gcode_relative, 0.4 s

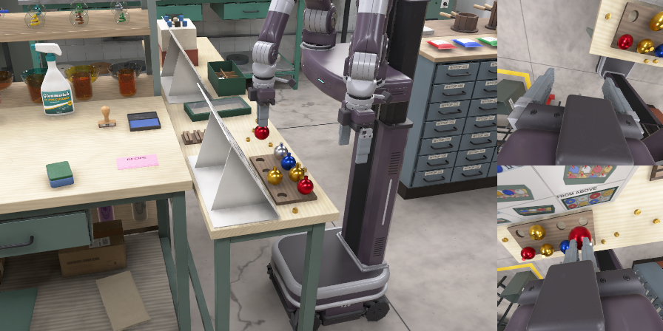R 374 141 158, 0 0 -100, 0 -100 0, 11. L 239 498 226, 0 0 -100, 0 -100 0, 94. Base. Camera 835 1567 841, -25 -84 -49, -96 27 2

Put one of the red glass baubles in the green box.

T1 G91 G1 X-0.5 Y-20.9 Z22.2 A0.0 B0.0 C0.0 S9.8
T2 G91 G1 X0.0 Y0.9 Z-0.5
